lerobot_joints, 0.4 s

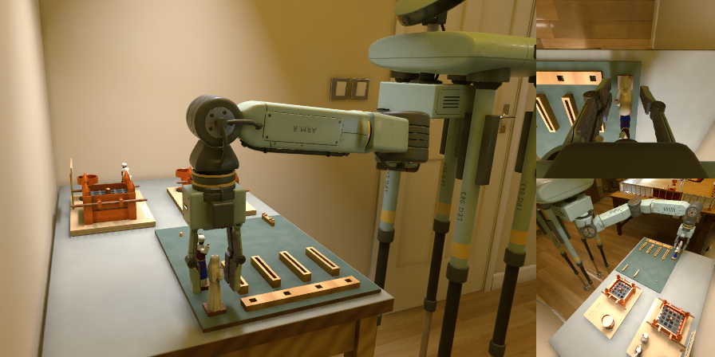R joints -53 104 92 57 77 96 87, 822 269 68, 0 0 -100, 100 -2 0, 46. Torso joints 592. Base. Camera 1008 834 383, -42 -87 -25, -90 43 3
{"j1.pos": -53.2, "j2.pos": 103.5, "j3.pos": 92.5, "j4.pos": 56.9, "j5.pos": 77.3, "j6.pos": 95.6, "j7.pos": 87.0, "grip.pos": 38, "t1.pos": 591.9, "forward.pos": 0.0, "left.pos": 0.0, "turn_left.pos": 0.0}

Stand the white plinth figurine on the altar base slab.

{"j1.pos": -54.1, "j2.pos": 101.0, "j3.pos": 93.7, "j4.pos": 59.2, "j5.pos": 78.6, "j6.pos": 92.7, "j7.pos": 86.0, "grip.pos": 38, "t1.pos": 591.9, "forward.pos": 0.0, "left.pos": 0.0, "turn_left.pos": 0.0}
